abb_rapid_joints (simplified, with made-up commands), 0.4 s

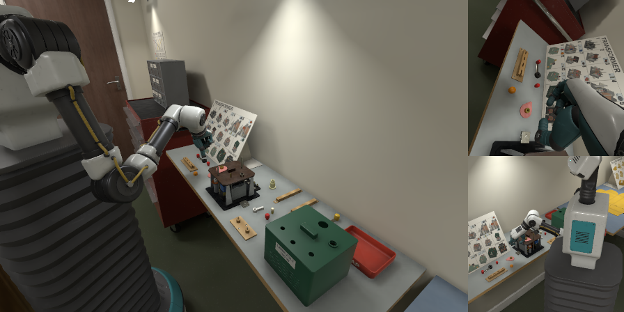R joints -4 17 121 28 -78 -33, 414 -254 932, 14 -16 -98, 77 64 1, 13, tips 18 27 107, 18 67 108, 6 43 74, -10 40 66, -22 40 59. Torso joints 455. Base. Camera -242 -775 1333, 78 44 -44, 48 -87 -3
MoveAbsJ [-3.8,16.5,121.0,27.7,-77.9,-33.4], v10, fine, tool0;
g_MoveTo 13.4;
Set_thumb [17.5,26.9,106.5];
Set_index [17.6,67.2,107.6];
Set_middle [6.0,43.5,74.1];
Set_ring [-10.1,40.1,66.0];
Set_little [-21.5,39.5,59.2];
Set_torso [455.4];
Set_base [0.0,0.0,0.0];

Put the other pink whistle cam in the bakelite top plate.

MoveAbsJ [-0.7,9.4,108.9,17.4,-70.3,-21.9], v150, fine, tool0;
g_MoveTo 12.8;
Set_thumb [17.5,27.0,106.5];
Set_index [17.6,67.2,107.5];
Set_middle [5.7,43.2,73.6];
Set_ring [-10.1,40.1,65.7];
Set_little [-21.6,39.0,59.3];
Set_base [-0.1,0.0,0.0];
